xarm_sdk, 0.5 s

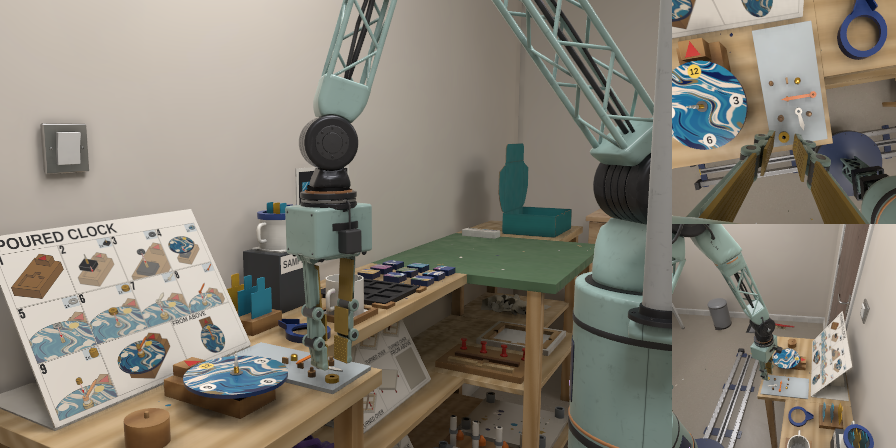R 441 407 861, -1 0 -100, -29 -96 0, 37. Camera -109 1240 1212, 54 -83 -14, -84 -54 -1
arm.set_servo_cartesian([441.2, 406.9, 861.2, -179.9, 0.5, -17.1])
arm.set_gripper_position(177)

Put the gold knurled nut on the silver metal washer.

arm.set_servo_cartesian([440.2, 406.6, 858.2, -180.0, 0.3, -15.1])
